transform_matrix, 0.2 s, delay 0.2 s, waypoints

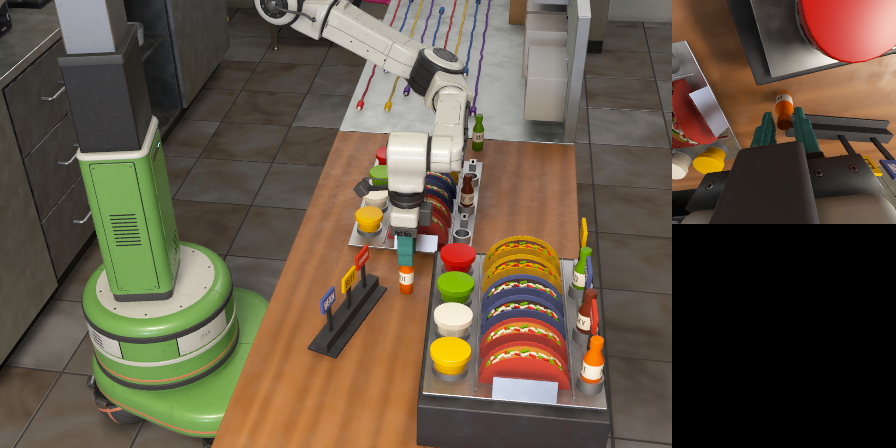R 554 -483 912, 0 0 -100, -22 -98 0, 27. Base. Camera 440 -1820 1917, -1 82 -57, 100 -2 -4
matrix: 0.976 -0.218 0.002 0.554 -0.218 -0.976 0.001 -0.483 0.002 -0.002 -1.000 0.912; gripper: 0.027
base: 0.000 0.000 0.000

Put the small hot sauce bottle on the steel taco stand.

matrix: 0.976 -0.219 0.004 0.554 -0.219 -0.976 -0.001 -0.483 0.004 0.000 -1.000 0.913; gripper: 0.014
